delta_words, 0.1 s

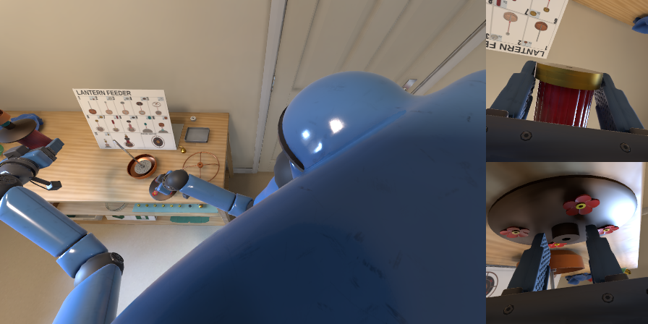R -380 711 294, -65 73 22, -32 0 -95, 42. L -681 456 329, -38 38 84, -91 0 -41, 65. Base. Camera 1584, 0 86 51, 100 0 0

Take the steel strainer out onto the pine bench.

R right 6 up 7 near 2 L up 1 tipaway 0 close 11 B500500500
